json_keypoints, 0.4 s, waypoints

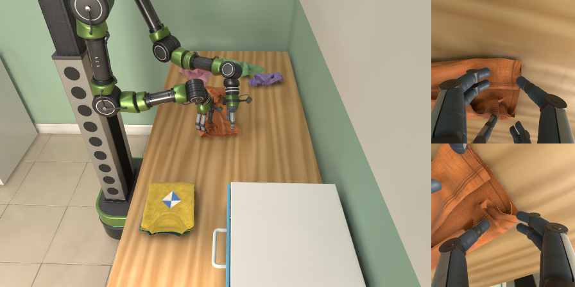R 415 -127 831, 1 0 -100, -41 -91 0, 45, tips 0 -32 145, 12 30 146, -12 30 146. L 530 -102 829, 0 1 -100, 8 -100 -1, 45, tips 0 31 146, 12 -30 147, -12 -30 147. Base. Camera 512 -1270 1765, -4 74 -67, 100 4 -1
{"right": {"points": [414.1, -126.9, 951.3, 428.2, -97.3, 831.4, 401.5, -156.5, 831.2], "thumb": [0.0, -31.8, 145.4], "index": [11.5, 30.4, 146.3], "middle": [-11.5, 30.2, 146.2]}, "left": {"points": [529.3, -102.3, 949.1, 532.1, -133.8, 828.9, 526.9, -69.4, 829.3], "thumb": [0.0, 31.5, 145.6], "index": [11.5, -30.2, 146.9], "middle": [-11.5, -30.4, 146.6]}, "base": [0.0, 0.0, 0.000]}

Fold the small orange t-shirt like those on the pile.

{"right": {"points": [413.7, -124.7, 924.0, 428.0, -94.8, 804.1, 400.9, -154.6, 804.0], "thumb": [0.0, -32.4, 145.5], "index": [11.5, 30.7, 146.3], "middle": [-11.5, 30.4, 146.1]}, "left": {"points": [528.6, -102.9, 923.6, 531.6, -134.7, 803.5, 526.4, -70.2, 803.7], "thumb": [0.0, 31.6, 145.5], "index": [11.5, -30.2, 146.8], "middle": [-11.5, -30.2, 146.5]}, "base": [0.1, -0.1, 0.000]}
